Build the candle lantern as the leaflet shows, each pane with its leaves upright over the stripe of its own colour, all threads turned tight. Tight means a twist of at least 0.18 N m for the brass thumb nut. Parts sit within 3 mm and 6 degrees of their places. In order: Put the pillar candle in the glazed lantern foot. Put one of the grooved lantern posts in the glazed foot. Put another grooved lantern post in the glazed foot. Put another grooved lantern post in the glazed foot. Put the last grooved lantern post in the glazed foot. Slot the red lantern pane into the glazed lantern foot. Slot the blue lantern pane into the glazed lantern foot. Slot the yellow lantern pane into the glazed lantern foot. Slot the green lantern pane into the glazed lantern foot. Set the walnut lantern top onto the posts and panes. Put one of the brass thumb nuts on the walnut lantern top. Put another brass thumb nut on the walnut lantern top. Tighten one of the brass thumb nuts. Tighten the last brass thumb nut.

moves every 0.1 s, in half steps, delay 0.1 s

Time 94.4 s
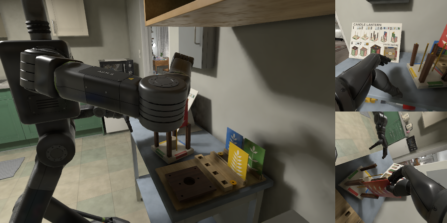C520 R507559448527592530436494577000t516541625i525555625m507553626r490543556l478542551e498525343 L458603493564571472437528428096t515512623i521394624m504394625r487393622l472396602e333581483

R501532502
R501540502498498501500
R500544500
R500538500
R500526500e498506497
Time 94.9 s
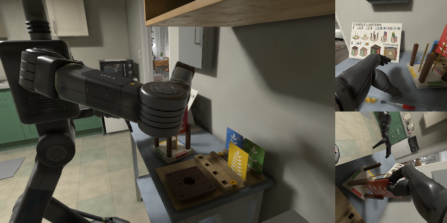C520 R507568449526592529435494576000t516541625i525555625m507553626r490543556l478542551e497529343 L458603493564571472437528428096t515512623i521394624m504394625r487393622l472396602e333581483

R500512500e500500500
Re500500500
hold
hold
R501502502
R501508502
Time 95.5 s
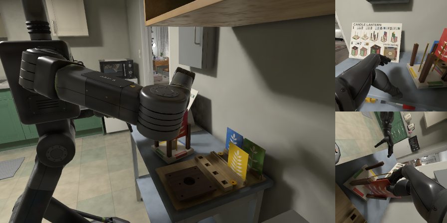C520 R507572448526592529435494576000t516541625i525555625m507553626r490543556l478542551e497530343 L458603493564571472437528428096t515512623i521394624m504394625r487393622l472396602e333581483

R499518503
R498528501501500497500
R500534500
R500538500
R500540500
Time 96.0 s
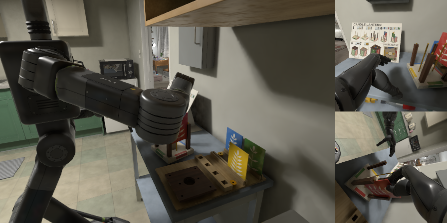C520 R507577449527592529435495576000t516541625i525555625m507553626r490543556l478542551e497532343 L458603493564571472437528428096t515512623i521394624m504394625r487393622l472396602e333581483

R500538500
R500530500
R500520500e500500500
Re501498502
R501502502t500516494i498493497m499490495
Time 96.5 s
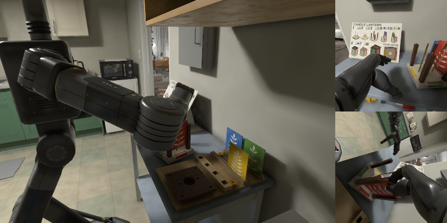C520 R507586449527592529435495576000t516541625i525555625m507553626r490543556l478542551e496536343 L458603493564571472437528428096t515512623i521394624m504394625r487393622l472396602e333581483

hold
hold
hold
R500504500
R500510500
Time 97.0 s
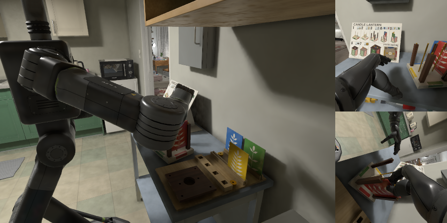C520 R507586449527592529435495576000t516541625i524555625m507553626r490543556l478542551e496536344 L458603493564571472437528428096t515512623i521394624m504394625r487393622l472396602e333581483

R500518500
R498522501
R498520501
R500514500498500501500t500512495i499495498m499492496
R500506500t500504499i500498500m499497499
